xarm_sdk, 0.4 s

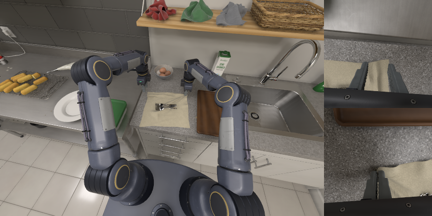R 643 -34 24, 0 0 -100, -100 -9 0, 2. L 597 244 66, 0 0 -100, 100 2 0, 36. Base. Head 11 54. Camera 47 15 636, 58 12 -81, 20 -98 0
right.set_servo_cartesian([643.0, -34.4, 23.6, 179.9, 0.0, -84.8])
right.set_gripper_position(16)
left.set_servo_cartesian([597.2, 244.2, 66.1, 179.8, 0.0, 90.9])
left.set_gripper_position(278)
base.move(0.0, 0.0, 0.0)
head.move(11.4, 53.7)

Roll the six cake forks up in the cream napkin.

right.set_servo_cartesian([643.0, -34.6, 23.6, 179.9, 0.0, -84.8])
right.set_gripper_position(36)
left.set_servo_cartesian([566.6, 217.0, 88.5, 179.9, 0.0, 94.5])
left.set_gripper_position(488)
base.move(0.0, 0.2, 0.0)
